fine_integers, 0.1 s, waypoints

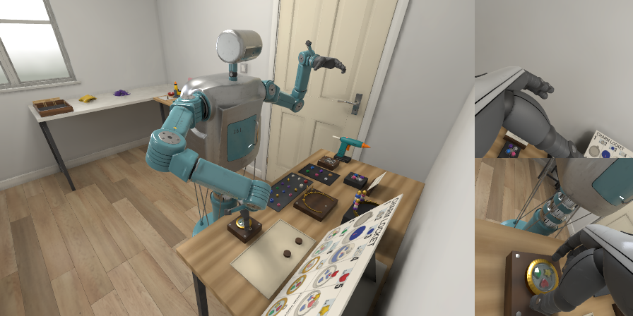R 400 -277 49, 0 1 -100, -79 62 1, 41, tips 15 8 124, 16 85 126, 6 43 74. L 354 348 497, 45 -86 -24, -89 -46 -2, 96, tips 15 12 123, 21 -106 124, 4 -106 125. Base. Camera 783 -726 636, -59 64 -49, 73 68 0
40043,-27704,4869,-13698,28224,124,4142,1478,774,12447,1562,8498,12571,618,4334,7433,35404,34751,49705,17657,-10871,14022,9600,1514,1193,12311,2122,-10562,12426,409,-10615,12531,0,0,0

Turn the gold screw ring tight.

40027,-27822,4109,-13783,28205,91,4234,1473,779,12448,1563,8517,12571,618,4333,7442,35339,34697,49776,17652,-10886,14053,9600,1513,1192,12312,2122,-10561,12426,410,-10614,12531,20,1,7
